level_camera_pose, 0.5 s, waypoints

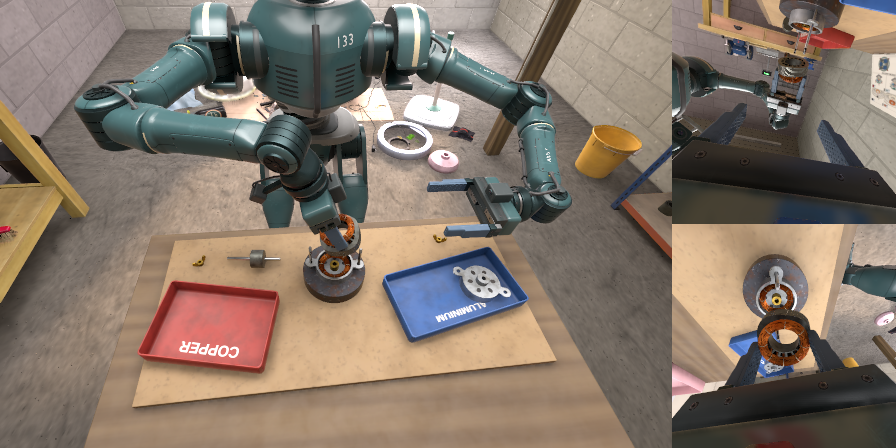R 16 459 371, 36 93 8, -22 0 97, 64. L 213 431 402, -100 -1 -10, 10 1 -100, 99. Base. Camera 633, 3 77 64, 100 -4 0
R504615343536593508478500597064 L553608350400499490510501400099 B500500500

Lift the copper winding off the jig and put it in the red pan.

R503611345584553513483503598054 L538608350400499490510500400099
